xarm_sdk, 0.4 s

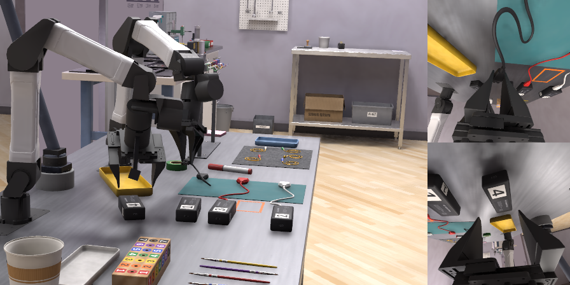R 291 -168 79, -24 47 -85, -89 -46 0, 75. L 333 101 80, 1 -42 -91, 100 -2 2, 19. Camera 860 -1656 484, -25 95 -19, 97 26 3
right.set_servo_cartesian([290.9, -167.6, 78.5, -179.8, 31.9, -62.6])
right.set_gripper_position(848)
left.set_servo_cartesian([332.6, 101.3, 80.3, 178.6, 24.7, 88.2])
left.set_gripper_position(215)

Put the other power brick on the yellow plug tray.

right.set_servo_cartesian([295.2, -187.7, 38.6, -179.9, 33.8, -59.4])
left.set_servo_cartesian([332.7, 101.3, 80.3, 178.6, 24.7, 88.2])
left.set_gripper_position(102)
